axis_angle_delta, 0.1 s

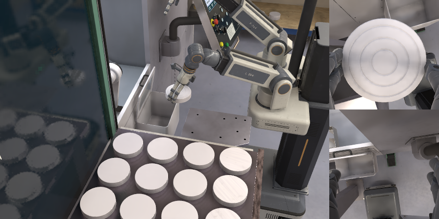R 638 -170 1220, 36 0 -93, -9 -99 -4, 126, tips 0 -75 146, 12 74 147, -12 74 147. L 475 317 1034, 30 -10 -95, -33 -94 0, 113, tips 0 66 147, 12 -64 147, -12 -64 147. Camera 186 1605 2043, 21 -73 -65, -97 -26 -2

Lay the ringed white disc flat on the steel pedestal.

right position: 0.0 0.0 0.0; rotation: -0.35 -0.79 -0.50 0.1
left position: -3.3 4.2 1.4; rotation: 0.00 0.01 -1.00 6.0; gripper: 9.7; thumb: 0.0 -2.9 0.2; index: 0.0 2.3 0.2; middle: 0.0 2.2 0.2
